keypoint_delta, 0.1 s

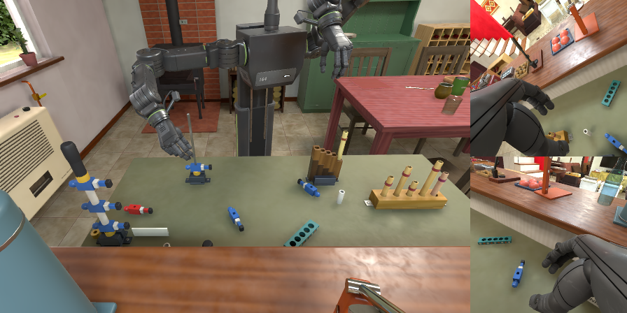R -152 419 629, 53 84 12, 20 1 -98, 38, tips 13 14 105, 20 64 105, 6 64 105, -8 34 55, -18 33 50. L 263 214 712, 0 100 0, -32 0 95, 45, tips 13 -11 104, 20 -68 105, 5 -68 105, -8 -34 56, -18 -33 50. Base. Camera 643, -1 58 82, 100 3 0

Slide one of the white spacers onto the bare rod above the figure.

R545473457494500506502499508t500500500i500500500m500500500r500500500l500500499 L500500500499500504502500495t500500500i500500500m500500500r500500500l500500500 B500500500
